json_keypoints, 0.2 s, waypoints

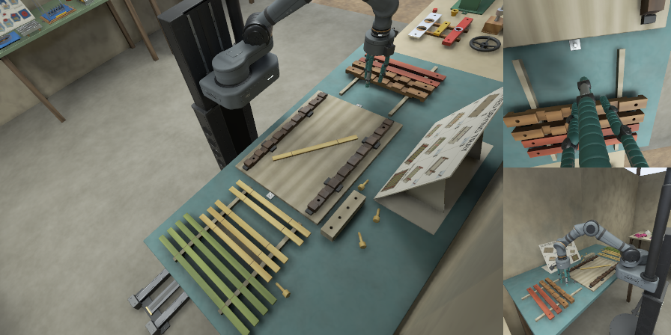R 432 407 56, -1 -1 -100, -81 -58 2, 53. Base. Camera 898 -564 869, -53 33 -78, 70 69 -18
{"arm": {"points": [434.0, 408.8, 175.8, 461.7, 428.4, 55.1, 402.8, 385.9, 56.5]}, "base": [0.0, 0.0, 0.000]}

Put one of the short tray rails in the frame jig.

{"arm": {"points": [450.2, 450.0, 172.7, 480.6, 467.3, 52.3, 417.6, 431.2, 53.1]}, "base": [0.0, 0.1, 0.000]}
